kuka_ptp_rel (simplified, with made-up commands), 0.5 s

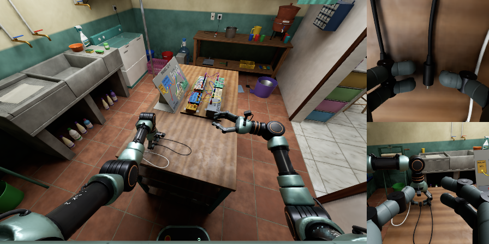R joints 13 23 90 107 -73 14, 554 -154 289, 31 95 -4, 95 -31 0, 32, tips 0 -25 145, 12 24 146, -12 24 146. L joints 39 -5 45 -4 -84 -12, 606 184 8, 0 0 -100, -96 27 0, 26, tips 0 21 129, 12 -21 130, -12 -21 130. Torso joints 836. Base. Head 0 48. Camera 133 -1 746, 67 0 -74, 0 -100 0

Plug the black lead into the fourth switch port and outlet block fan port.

R: GRIP(32.3)
L: PTP_REL {A1 0.52, A2 0.05, A3 -2.24, A4 0.06, A5 1.72, A6 0.13}
L: GRIP(25.5)
L: SET_thumb({thumb_x 0.0, thumb_y -0.2, thumb_z 0.7})
L: SET_index({index_x 0.0, index_y -0.2, index_z 1.1})
L: SET_middle({middle_x 0.0, middle_y -0.1, middle_z 1.5})
